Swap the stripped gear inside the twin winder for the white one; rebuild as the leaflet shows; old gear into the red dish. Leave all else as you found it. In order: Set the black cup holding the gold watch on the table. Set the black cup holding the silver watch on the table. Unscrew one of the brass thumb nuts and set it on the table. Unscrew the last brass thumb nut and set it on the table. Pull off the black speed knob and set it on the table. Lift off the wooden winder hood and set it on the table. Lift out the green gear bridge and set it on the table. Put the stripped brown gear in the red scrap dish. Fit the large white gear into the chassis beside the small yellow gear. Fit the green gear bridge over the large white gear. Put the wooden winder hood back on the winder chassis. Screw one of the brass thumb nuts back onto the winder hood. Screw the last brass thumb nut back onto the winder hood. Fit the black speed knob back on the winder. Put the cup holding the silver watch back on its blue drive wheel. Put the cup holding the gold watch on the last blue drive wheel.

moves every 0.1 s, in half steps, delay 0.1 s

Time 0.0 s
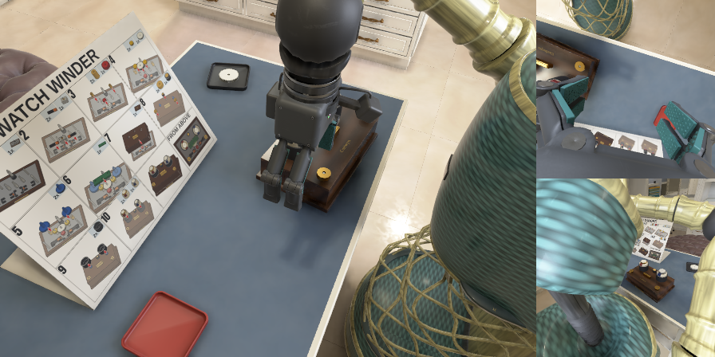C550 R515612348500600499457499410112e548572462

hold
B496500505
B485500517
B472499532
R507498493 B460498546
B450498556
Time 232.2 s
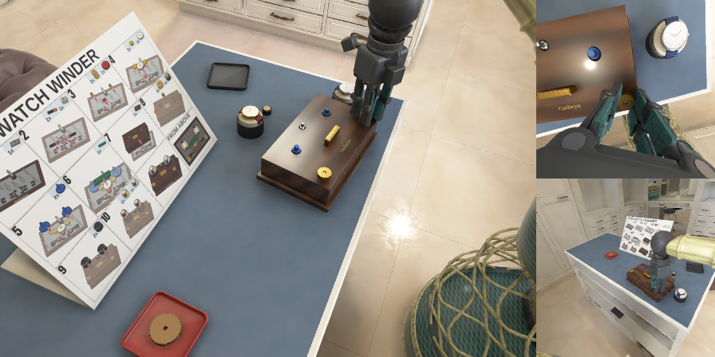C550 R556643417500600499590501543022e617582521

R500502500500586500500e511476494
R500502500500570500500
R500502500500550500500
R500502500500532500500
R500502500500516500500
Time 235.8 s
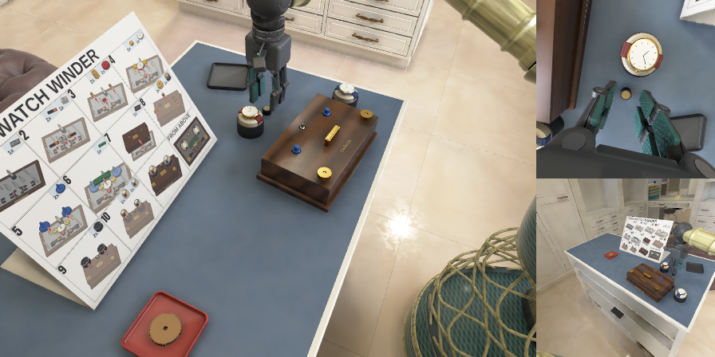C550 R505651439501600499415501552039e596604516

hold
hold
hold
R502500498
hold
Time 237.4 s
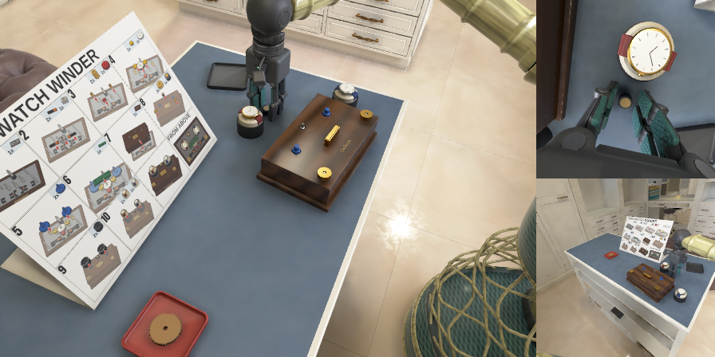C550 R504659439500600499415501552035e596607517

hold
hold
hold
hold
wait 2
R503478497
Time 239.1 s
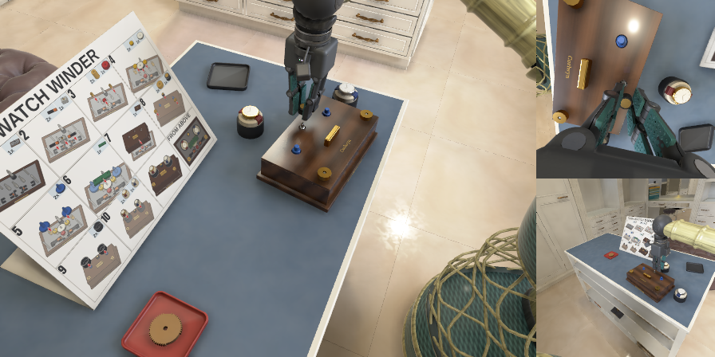C550 R523637414499600499415500552017e595594510

R503508495
hold
R500502498
hold
hold
hold
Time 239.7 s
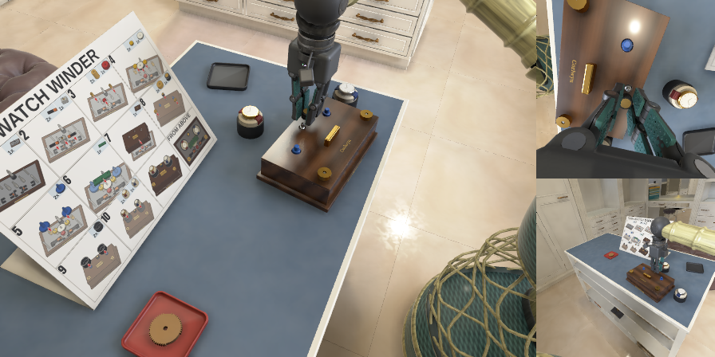C550 R524639413500600499415500552017e594594510

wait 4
R494502493
R491504486
R491504486
R494502491502502500500
R497500495
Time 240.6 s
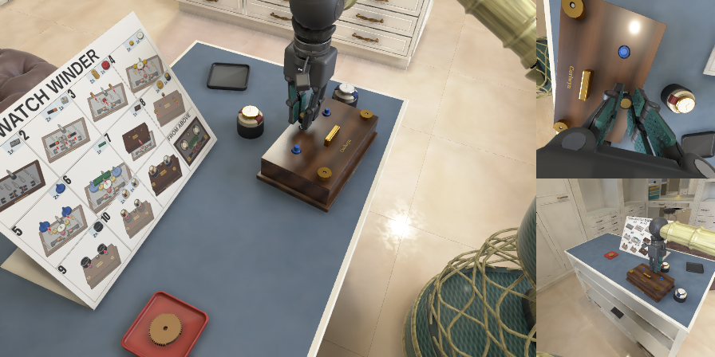C550 R522639410500600499415501553017e593594508

R499500496500500500500
R500504498
R500508500
R500510500
R500508500
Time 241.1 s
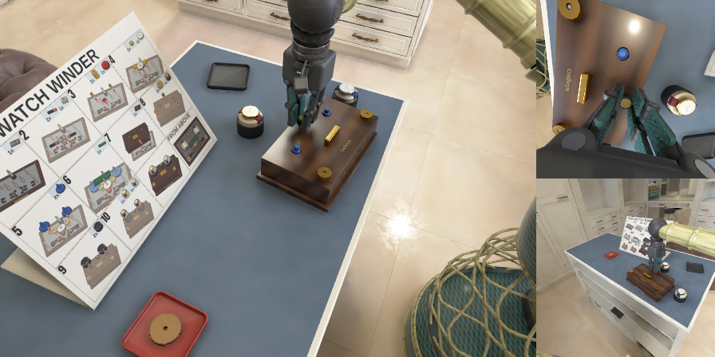C550 R522641410500600499415501553017e592594507

hold
R500506500
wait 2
R500500498
R500496498
R500500498
R502506500
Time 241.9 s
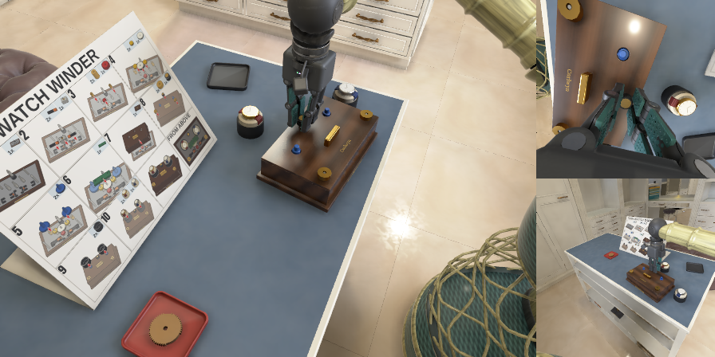C550 R522640410500600499415501553017e592594507

R502508500
hold
hold
hold
R500508500
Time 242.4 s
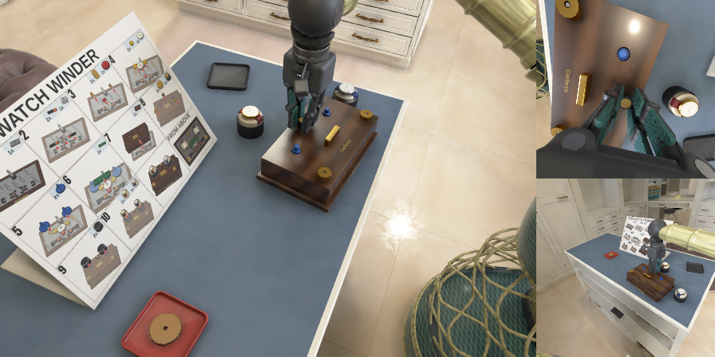C550 R522642410500600499415501553017e592594507

R500518500
R500524500
R500528498
hold
hold
R500520498
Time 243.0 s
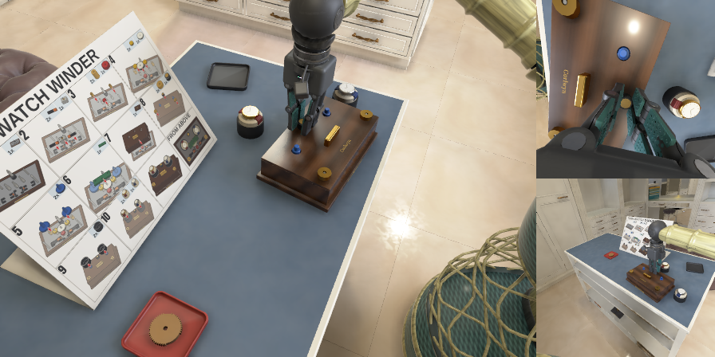C550 R522643410500600499415500553017e592595507

R500512498e496510501
R500502498
R500494498
R500492498
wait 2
R500496498
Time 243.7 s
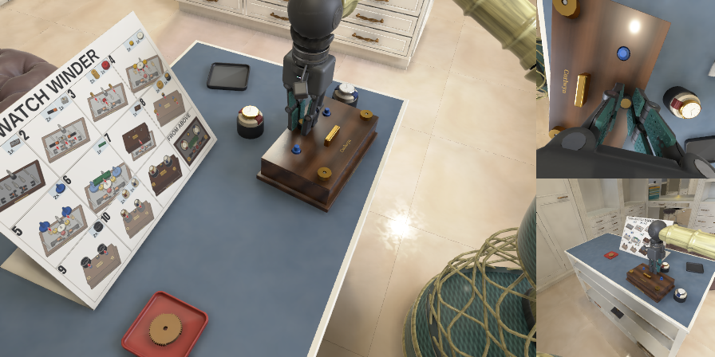C550 R522643410500600499415501553017e592595507

R500500498500500500517
hold
hold
hold
R502498500
R502482500
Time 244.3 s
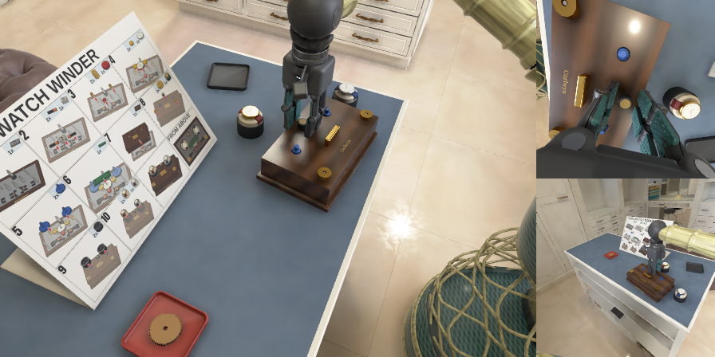C550 R522643410500600499415501553034e591595507

R503466503500500500540
R522462526500500500540
R542470552500500500540
R557484572500500500525
R559500575500500500500e564524570
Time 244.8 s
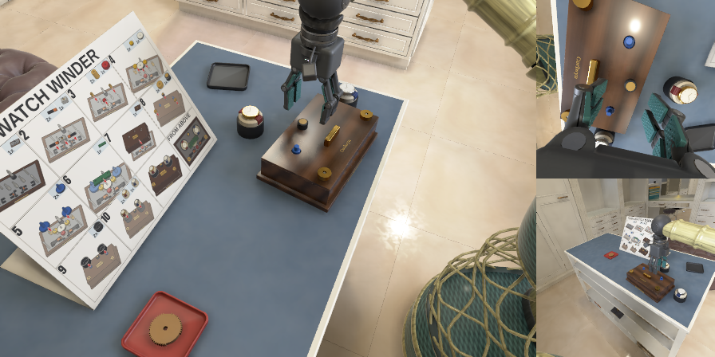C550 R527636416500600499415501553076e597593512

R559504575e566530569
R560506577
R562512577500500500500
R559518571
R542522552500500498500
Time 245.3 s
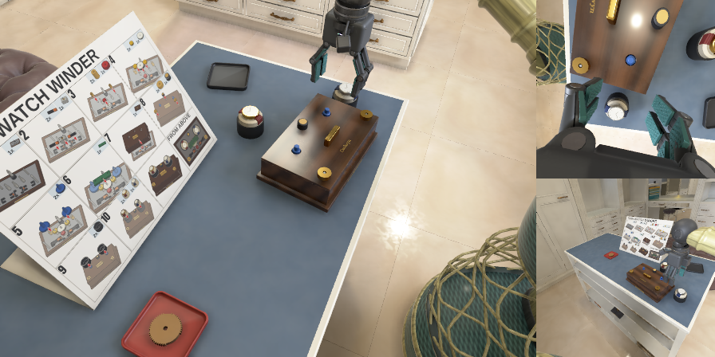C550 R544637437499600499415500553080e617600531

R525526531
R511520514
R505512505
R500506500
R500504498
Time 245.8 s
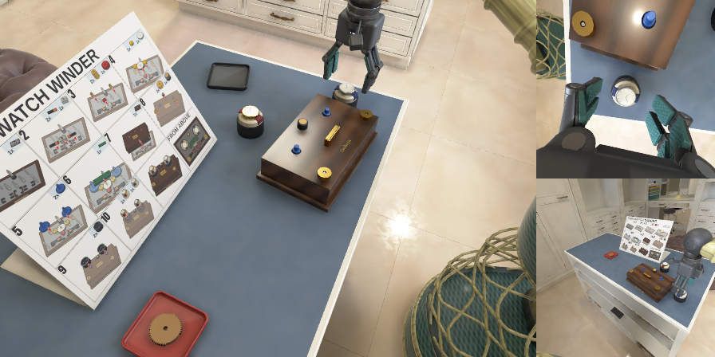C550 R550642445499600498415500553080e626605537

hold
hold
hold
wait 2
R500516500500500500496
R498534502
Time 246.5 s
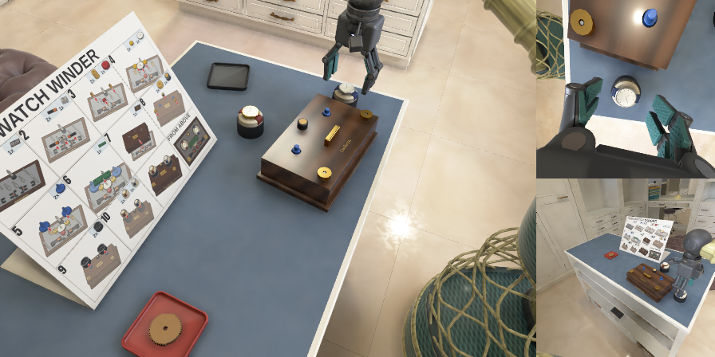C550 R550643445500600498415500553080e626605537

R498548502
R500556500e500528508
R502550498
R500538500
R500518500
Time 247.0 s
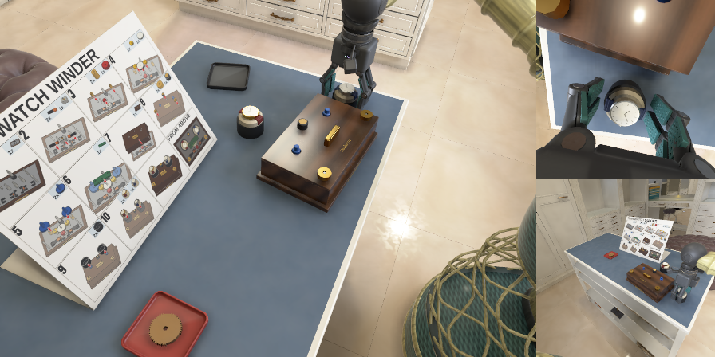C550 R550657446500600499415501553076e626611539

hold
hold
R502500498500500500468
hold
hold
hold
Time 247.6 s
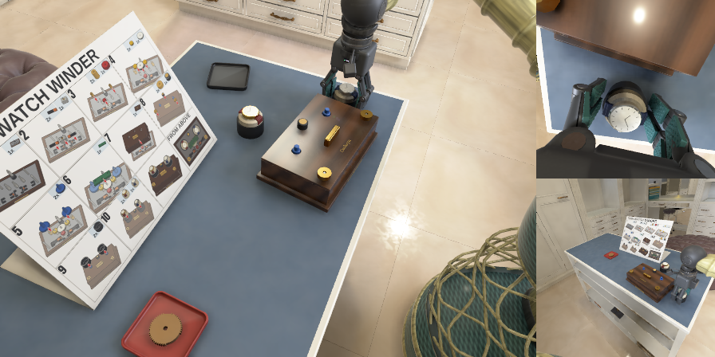C550 R550658446500600498415501553060e626612539

hold
hold
R500476498500500500490
R497450497
R490424484
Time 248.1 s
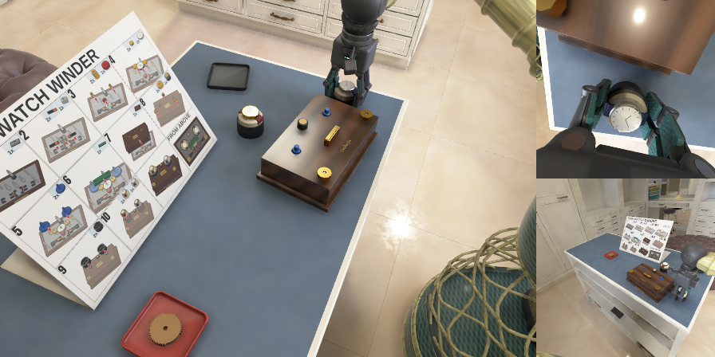C550 R550655446500600498415501553057e626611539

R482410465
R469420443e447452454
R462444430e435460447
R466474440
R479498460500498502500
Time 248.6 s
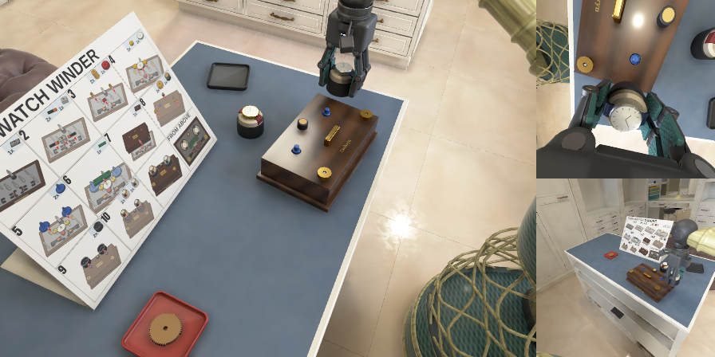C550 R543636433500600499415501553057e615600529

R490506482
R497508495
R500506498
hold
hold
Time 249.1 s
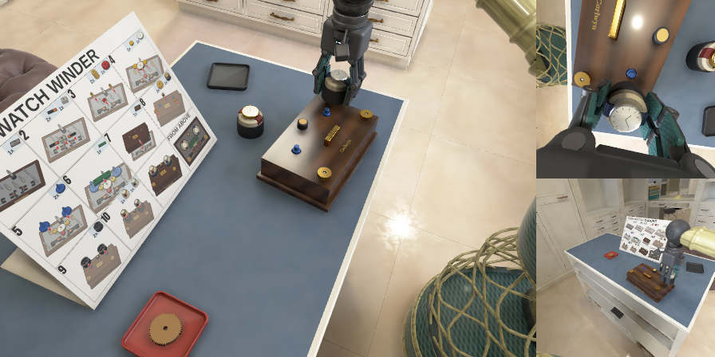C550 R541637429499600499415500552057e611598526

hold
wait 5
R493500487
R486500474
R480502465
R480502465
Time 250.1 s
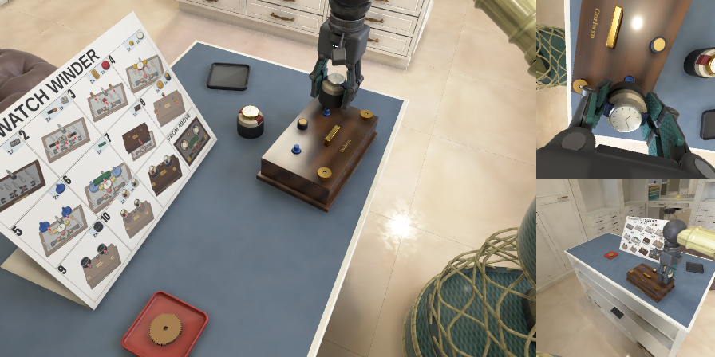C550 R538638426500600499415500552057e608597524

R487500476
R493498487
R496498493
hold
R500504498
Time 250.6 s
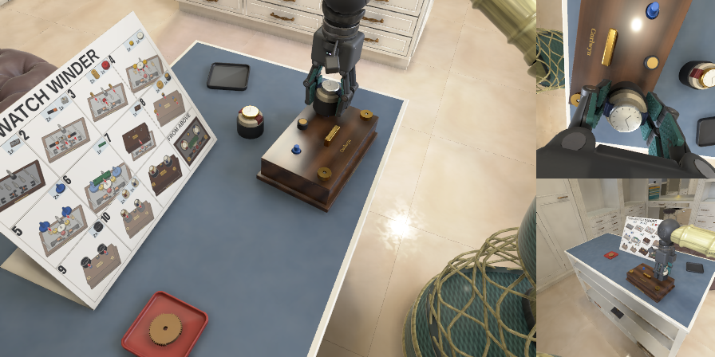C550 R535638421499600499415500552057e604595519

R502506500
R502508500
R500508498
hold
hold
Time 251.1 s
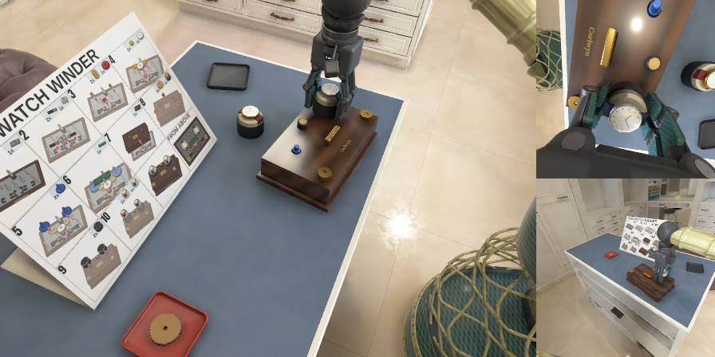C550 R536640421500600499415500552057e604596520

hold
R500508500
R500518500
R500522500
R500528498
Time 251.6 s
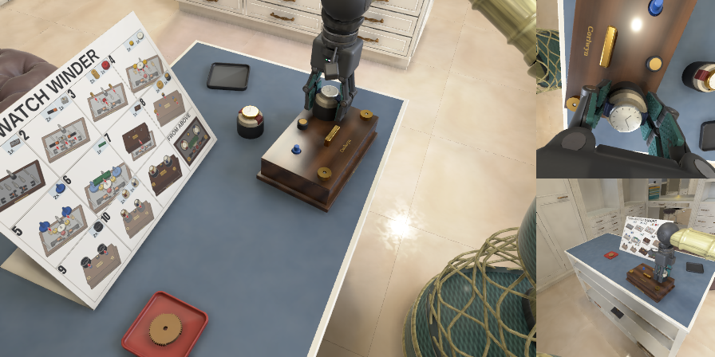C550 R536641421499600498415500552057e604597520

R500530500
R498526500
R498516500
R498504500
R498492500e498502498
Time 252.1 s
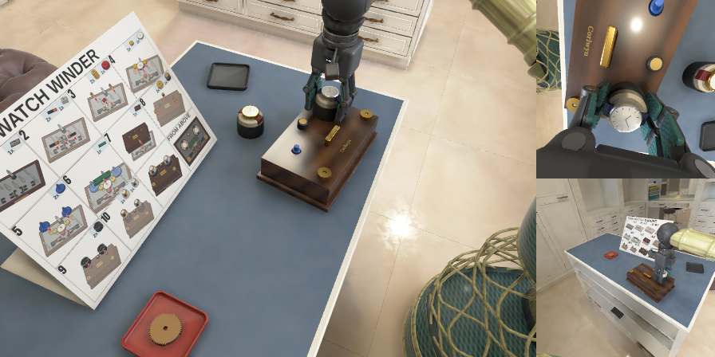C550 R536642421499600498415500552057e604597520

R500482500e498500498
R500482498
hold
hold
hold
